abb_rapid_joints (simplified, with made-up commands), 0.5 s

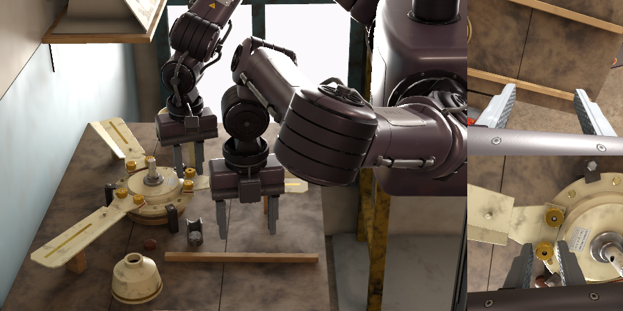R joints 123 24 -128 105 -60 22 -122, 474 -114 78, 0 0 -100, 94 33 0, 28. L joints 127 50 -110 135 -79 22 -86, 347 169 143, 0 -1 -100, -98 -18 0, 67. Torso joints 641. Base. Camera 290 1168 861, 6 -86 -50, -100 -6 -3
T_ROB_R: MoveAbsJ [122.5,23.9,-128.1,104.8,-59.7,22.4,-122.5], v10, fine, tool0;
T_ROB_R: g_MoveTo 27.8;
T_ROB_L: MoveAbsJ [127.1,49.6,-110.4,134.8,-79.1,22.2,-86.4], v10, fine, tool0;
T_ROB_L: g_MoveTo 67.3;
Set_torso [641.2];
Set_base [0.0,0.0,0.0];

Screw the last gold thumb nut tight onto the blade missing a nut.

T_ROB_R: MoveAbsJ [123.9,22.9,-130.0,105.2,-57.6,23.3,-137.0], v20, fine, tool0;
T_ROB_R: g_MoveTo 9.8;
Set_base [-0.2,0.0,0.0];
